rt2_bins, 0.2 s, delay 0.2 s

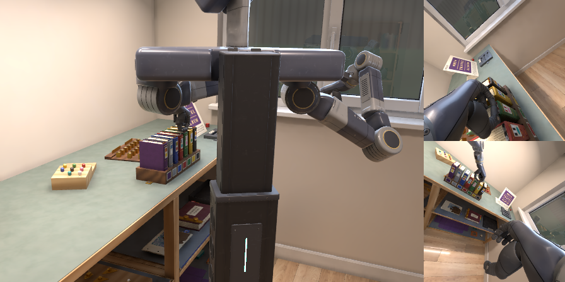R 323 -416 290, 14 0 -99, 78 62 11, 50, tips 15 14 124, 21 79 125, 4 79 125, -13 80 122, -27 82 109. L 577 103 156, 1 -1 -100, -87 49 -1, 0, tips 18 -40 105, 20 -50 106, 7 -43 68, -10 -40 60, -21 -39 54. Base. Camera -1059 224 590, 95 -14 -28, -14 -99 2

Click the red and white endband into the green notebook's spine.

0 128 128 128 128 128 128 122 128 128 128 128 128 128 128 128 128 128 128 128 128 128 128 126 150 130 128 129 154 222 128 137 130 127 119 130 128 128 129 128 127 130 127 128 130 128 128 128
